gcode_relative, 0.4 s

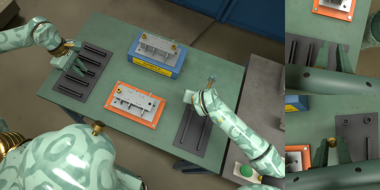R 542 -219 128, 44 6 -90, 14 -99 1, 18. L 453 232 157, 0 -44 -90, -100 1 -1, 17. Base. Camera 176 -101 859, 37 10 -92, 38 -92 5

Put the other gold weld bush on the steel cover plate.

T1 G91 G1 X-46.5 Y86.8 Z8.6 A0.0 B0.0 C0.0 S0.4
